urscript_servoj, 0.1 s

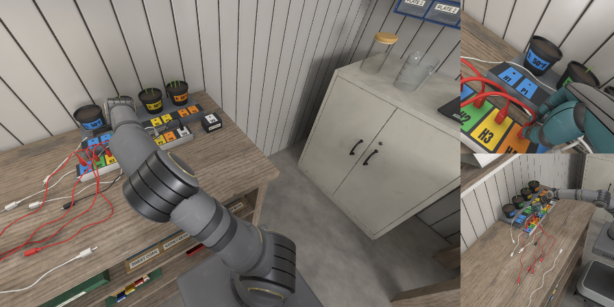R joints -47 41 -46 76 46 39 -4, 618 202 73, -1 24 -97, 100 0 -1, 1, tips 13 30 105, 13 49 105, 5 36 63. Torso joints 481. Base. Head -30 49. Camera 7 120 571, 57 -34 -75, -51 -86 0
servoj([-0.8207, 0.7123, -0.7977, 1.3252, 0.8037, 0.6750, -0.0753])
rq_move(253)
set_thumb([0.013, 0.030, 0.105])
set_index([0.013, 0.049, 0.105])
set_middle([0.005, 0.036, 0.063])
set_torso([0.481])
set_base([0.000, 0.000, 0.0000])
set_head([-0.5317, 0.8492])

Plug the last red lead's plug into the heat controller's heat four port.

servoj([-0.8167, 0.7169, -0.7923, 1.3265, 0.8079, 0.6688, -0.0794])
rq_move(254)
set_thumb([0.013, 0.032, 0.104])
set_index([0.014, 0.045, 0.105])
set_middle([0.005, 0.036, 0.062])
